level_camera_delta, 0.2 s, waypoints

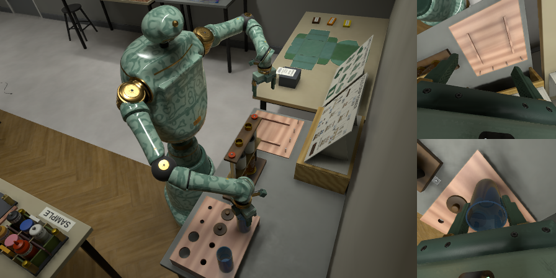R 20 1094 597, 0 100 0, 53 0 -85, 57. L 182 938 1228, 0 100 0, 89 0 45, 100. Base. Camera 1234, -8 72 69, 99 11 0

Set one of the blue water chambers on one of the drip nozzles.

R500483500500500500491 L500500500 B500500500
